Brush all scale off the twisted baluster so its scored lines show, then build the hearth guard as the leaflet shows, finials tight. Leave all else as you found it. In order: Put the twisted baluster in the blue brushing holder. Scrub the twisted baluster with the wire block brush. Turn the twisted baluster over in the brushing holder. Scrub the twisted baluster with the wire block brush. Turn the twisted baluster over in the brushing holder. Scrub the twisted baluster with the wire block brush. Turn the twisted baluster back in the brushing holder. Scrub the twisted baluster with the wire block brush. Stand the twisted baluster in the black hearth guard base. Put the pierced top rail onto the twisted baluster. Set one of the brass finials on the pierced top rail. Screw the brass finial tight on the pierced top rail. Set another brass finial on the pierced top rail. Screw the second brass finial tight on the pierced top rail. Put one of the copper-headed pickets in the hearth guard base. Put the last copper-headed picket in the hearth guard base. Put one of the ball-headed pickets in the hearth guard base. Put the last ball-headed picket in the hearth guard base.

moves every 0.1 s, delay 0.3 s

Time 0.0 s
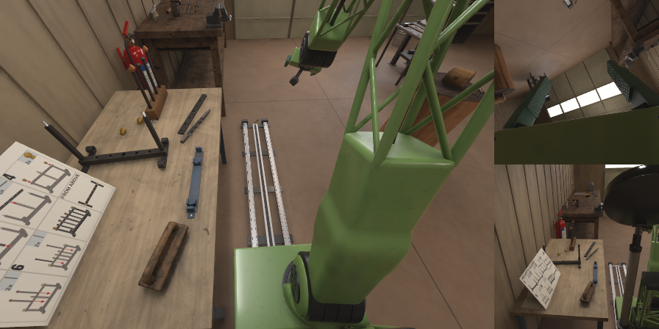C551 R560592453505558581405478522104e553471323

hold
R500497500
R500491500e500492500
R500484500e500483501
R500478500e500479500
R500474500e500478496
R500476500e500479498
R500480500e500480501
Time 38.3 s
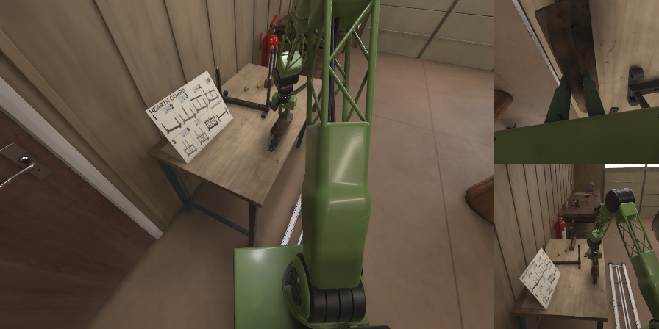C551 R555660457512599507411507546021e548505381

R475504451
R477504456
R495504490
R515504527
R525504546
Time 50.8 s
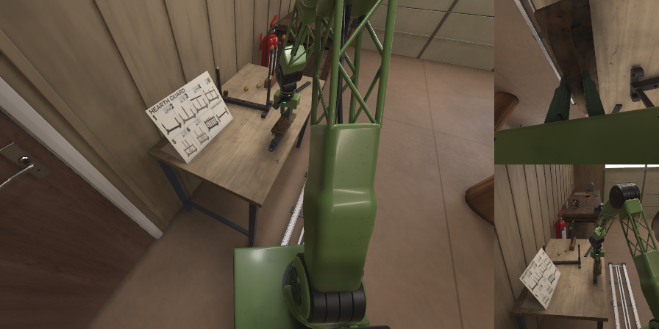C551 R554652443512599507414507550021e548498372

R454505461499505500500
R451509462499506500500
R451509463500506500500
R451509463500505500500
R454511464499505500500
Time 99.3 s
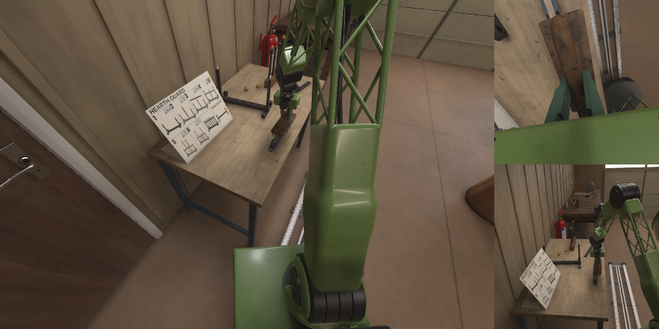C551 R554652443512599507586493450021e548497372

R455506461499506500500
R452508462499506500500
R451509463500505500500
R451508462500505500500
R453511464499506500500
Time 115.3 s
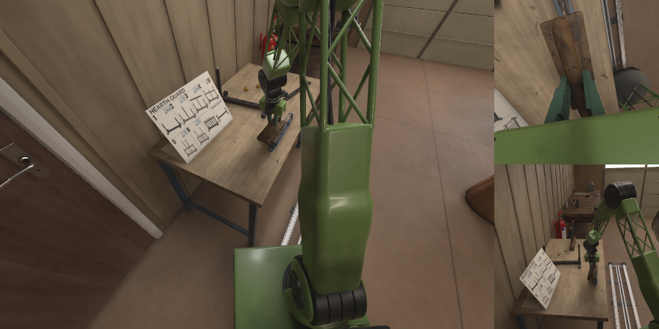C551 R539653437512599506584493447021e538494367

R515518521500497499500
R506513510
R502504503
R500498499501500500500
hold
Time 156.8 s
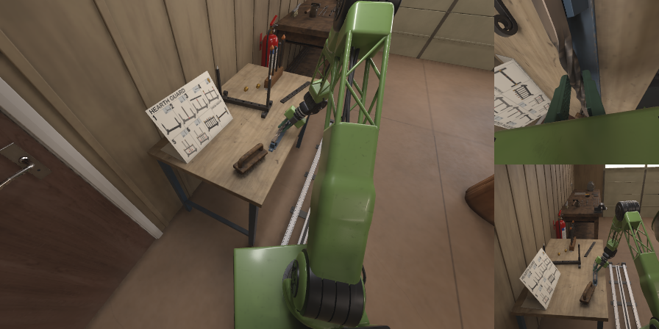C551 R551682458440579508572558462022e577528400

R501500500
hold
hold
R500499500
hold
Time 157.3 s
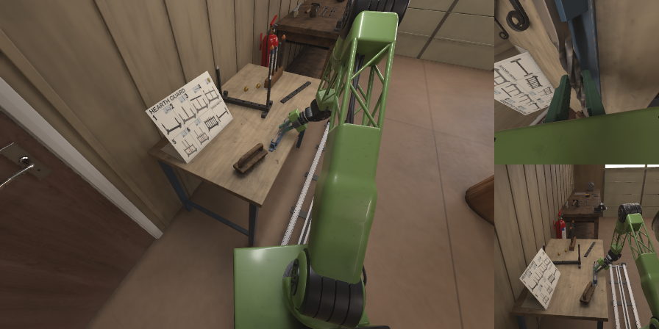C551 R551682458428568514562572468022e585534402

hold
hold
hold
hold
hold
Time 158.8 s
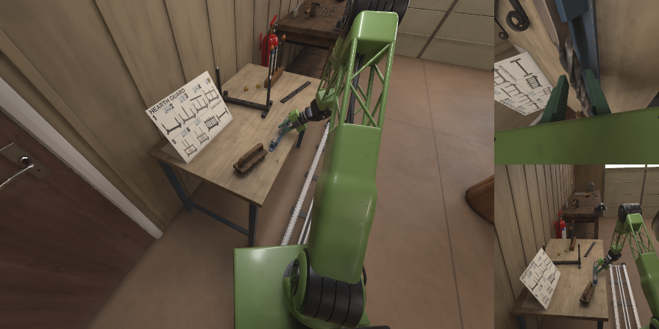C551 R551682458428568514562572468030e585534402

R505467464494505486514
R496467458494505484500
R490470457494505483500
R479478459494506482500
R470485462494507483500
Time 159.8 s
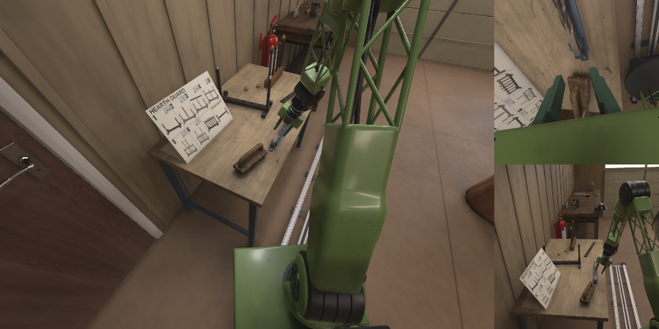C551 R544658426467594511578533447044e560495368

R480499486499503493500
R480499486499503493500
R480499486498503493500
R481498486498503493500
R482498486499503493500
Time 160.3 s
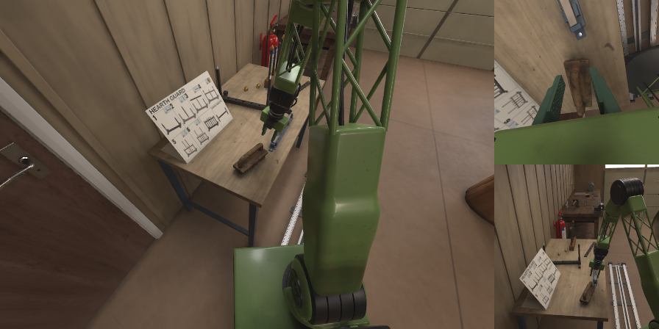C551 R529657415486599509578517440044e543490361

R481498486499503493500
R481498486499503493500
R481500485499503492500
R480507484498504492500
R481511486499504493500
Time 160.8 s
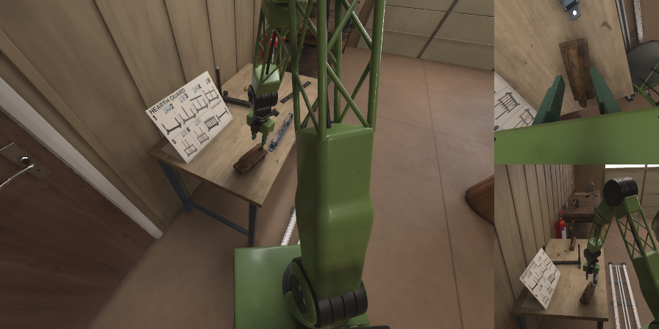C551 R517656406501600507576503435044e530488356

R489507492500502495500
hold
hold
hold
R502513500499500501500
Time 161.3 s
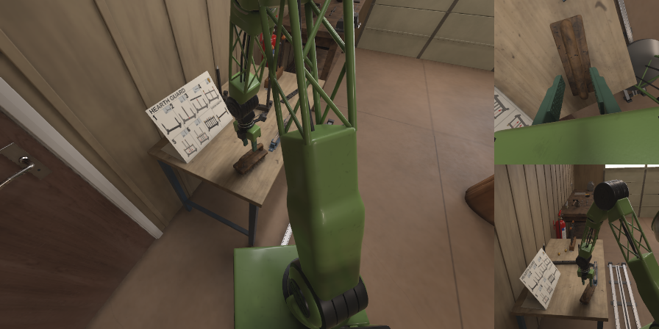C551 R509658400514599505572494431044e517489355

R504525501
R504527502
R504521500
R503514500
R501507500
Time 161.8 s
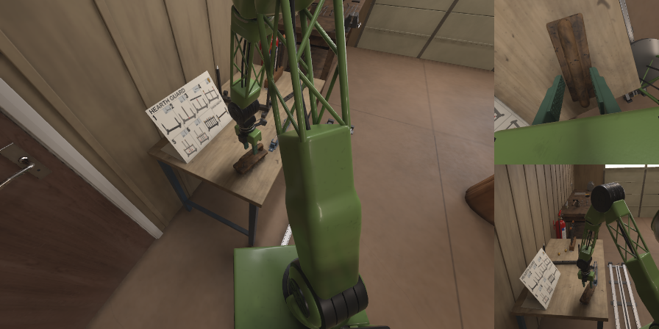C551 R510666400513599504572493431044e516493359

R500501500
hold
R500500500500500500460
R500499500500500500460
R500500500500500500460
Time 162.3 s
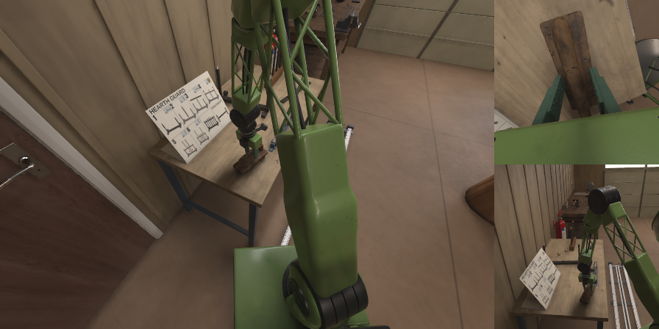C551 R511671400513599504572494431044e515498366

R500500500500500500463
hold
hold
hold
hold
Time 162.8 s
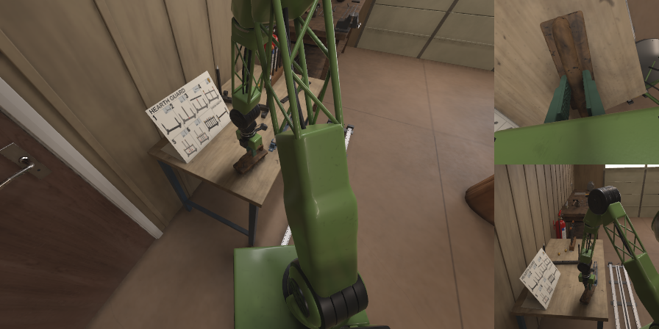C551 R511671400513599504572494431021e515498366

R500477500500499500500
R502457503500498500500
R511457513500496500500
R522474529500494500500
R531487541500494500500
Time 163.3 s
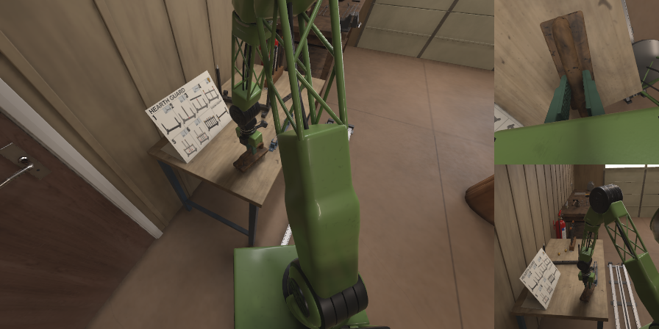C551 R511667400513599504573493432021e516495362

R537493547500494500500
R539498551500494500500
R539498551501494500500
R539498551501494500500
R539499550501493500500
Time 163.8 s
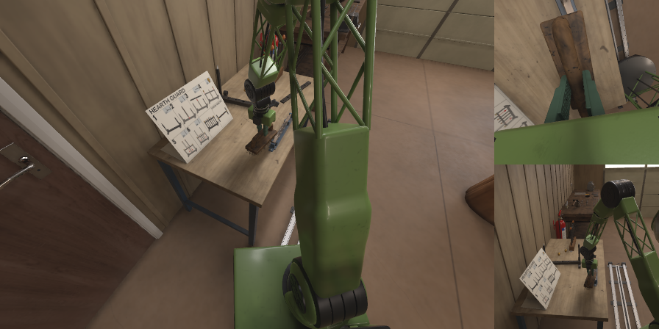C551 R524654417512599504579493440021e529490359

R539499551501493500500
R537500548500494499500
R528509535500496499500
R516517521501498500500
R507513510501499500500
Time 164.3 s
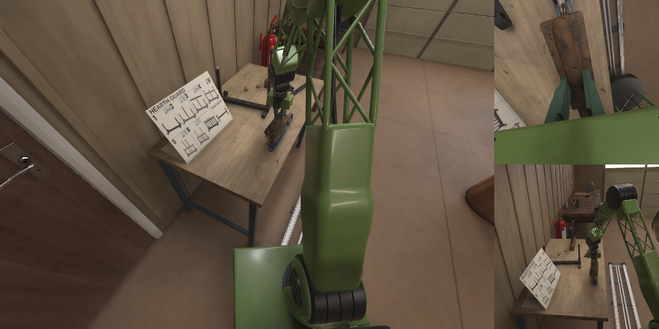C551 R548653448511599506587494451021e544498372

hold
hold
hold
hold
R499501499
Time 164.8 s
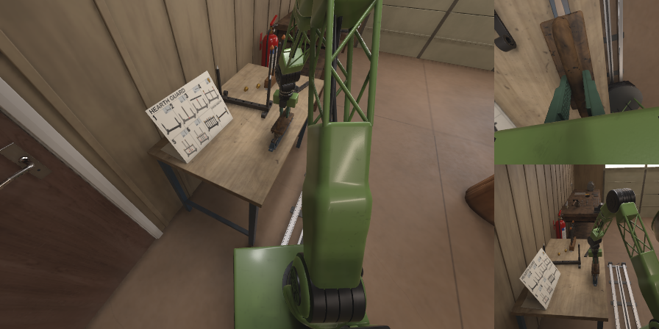C551 R555658456511599507589494454021e549505381

R501503503
R511505521
R517505533
R503504506
R485505470
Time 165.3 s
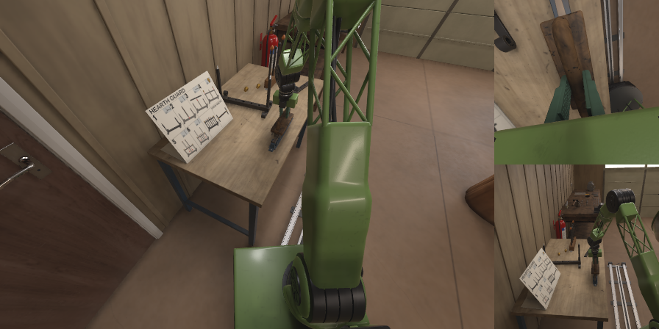C551 R555660458511599507589494454021e549505381

R475505451
R477504456
R495504490
R516504528499500500500
R526504547
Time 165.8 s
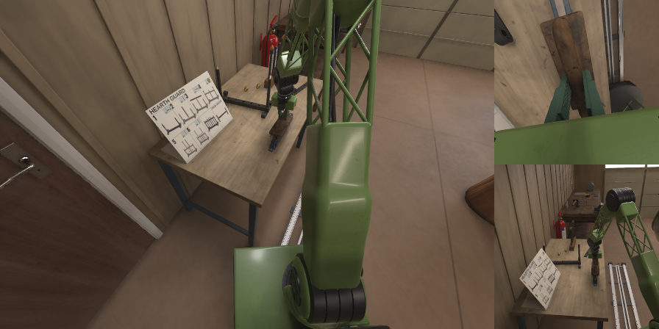C551 R553660453511599508589494454021e548504380

R522504542
R504504508
R485504470
R475504451
R477504456
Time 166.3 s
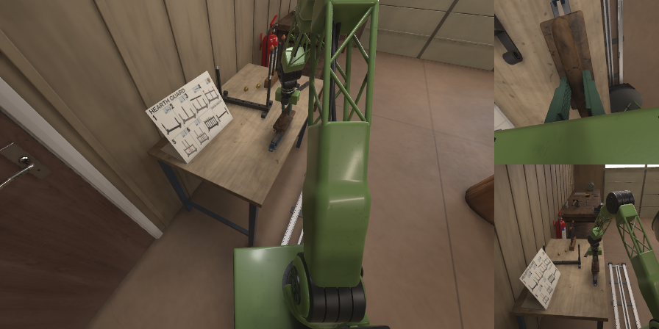C551 R558660464511599507589493454021e551509385

R496504491
R516504528
R525504547
R522504542
R504504508
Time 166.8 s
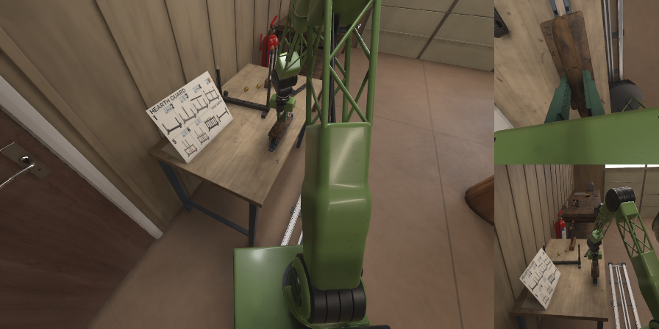C551 R552660452511599507589493454021e547503379

R485504470
R475504451
R478504456
R496504491
R515504528
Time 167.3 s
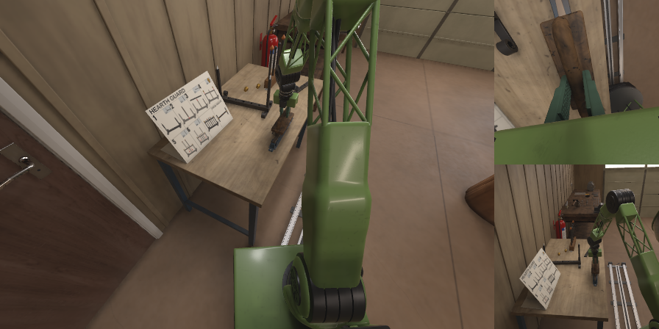C551 R555660458511599507589494454021e549506382

R525504547
R522504542
R504504507
R485504470
R475504452
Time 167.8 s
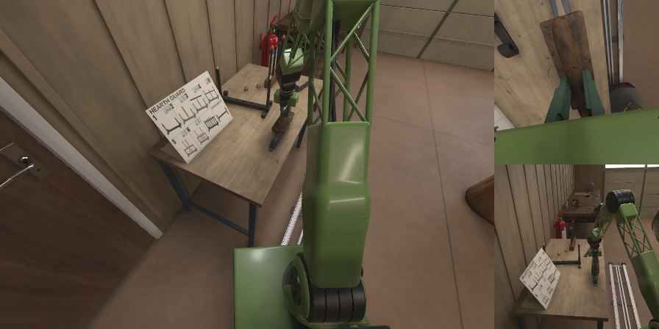C551 R557660462511599507589493454021e550507383

R478504456
R496504490
R515504528
R525504547
R523504543
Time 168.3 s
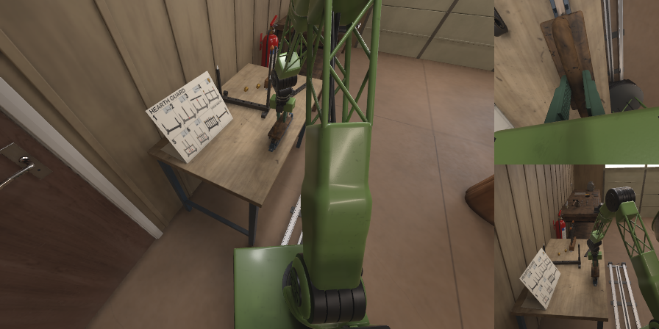C551 R550660449511599508589494454021e546502378

R504504508
R485504470
R475504451
R478504456
R495504490
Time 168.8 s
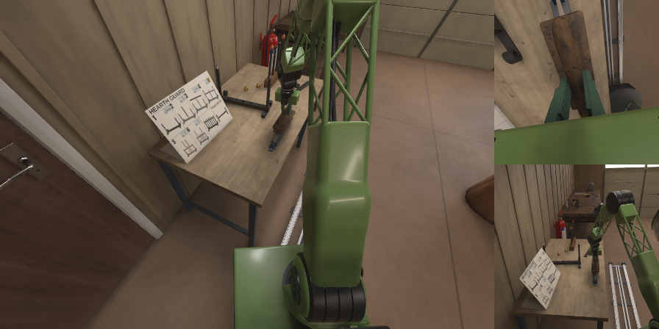C551 R557660461511599507589493454021e551508384

R515504528
R525504547
R523504543
R504504508
R485504470
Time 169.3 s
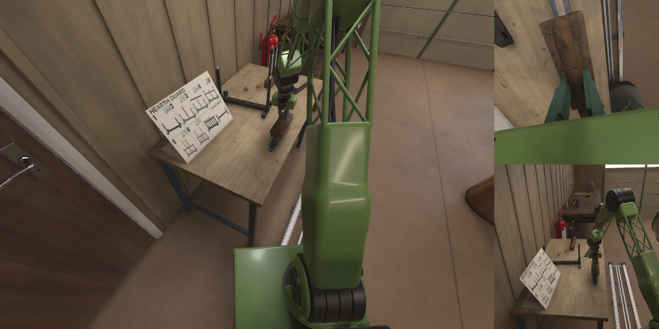C551 R555660457511599507589493454021e548505380

R475504451
R478504456
R496504490
R515504528
R525504547
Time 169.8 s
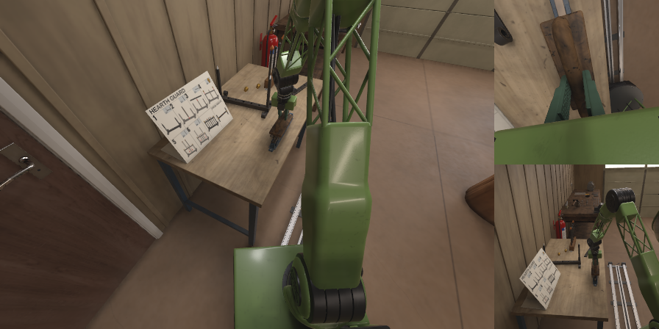C551 R553660453511599508589494454021e548504380

R522504542
R504504508
R485504470
R475504451
R478504456
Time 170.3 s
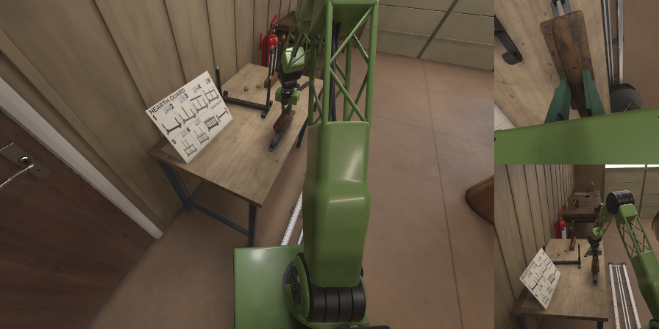C551 R558660464511599507589493454021e551509385

R496504491
R515504528
R525504547
R523504542
R504504508
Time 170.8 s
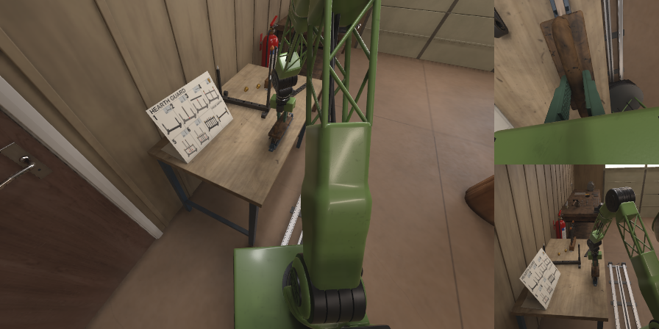C551 R552660452511599507589493454021e547503379

R485504470
R475503451
R478503456
R495503491
R515503528
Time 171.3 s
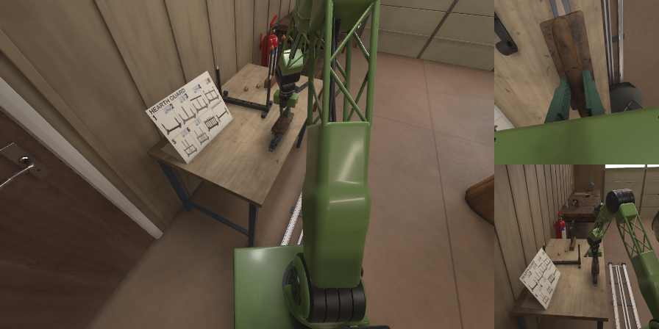C551 R554660456511599508589494454021e550506382

R525503547
R523503542
R504503507
R485503470
R475503452
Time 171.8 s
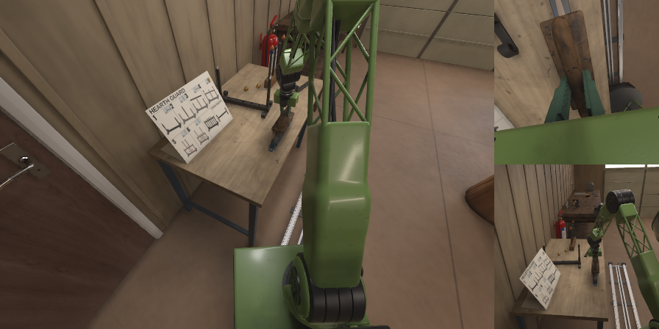C551 R557660462511599507589493454021e550507383

R476503453
R485503469
R494503488
hold
hold
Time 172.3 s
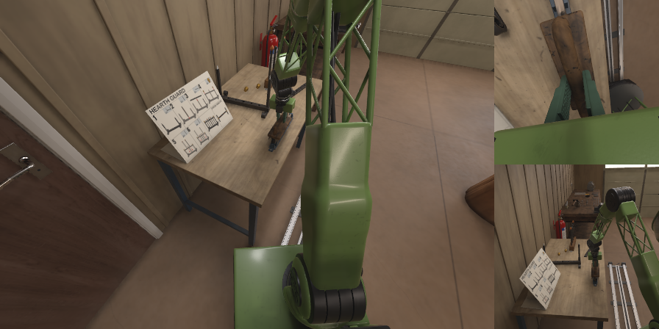C551 R549660447511599508589493454021e546502378

R521504540
R538505572
R521506537
R489505479
R475505453
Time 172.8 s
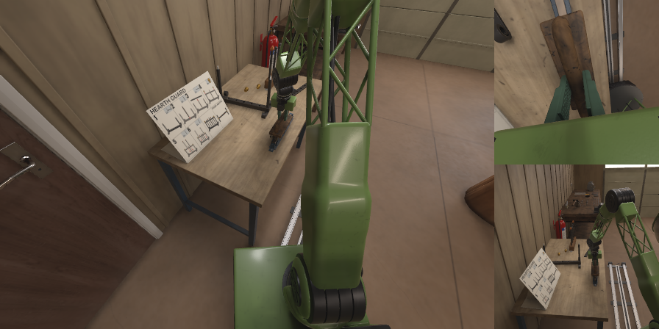C551 R555660457511599507589493454021e547504380

R478505456
R496505490
R515505528
R525505546
R522505542
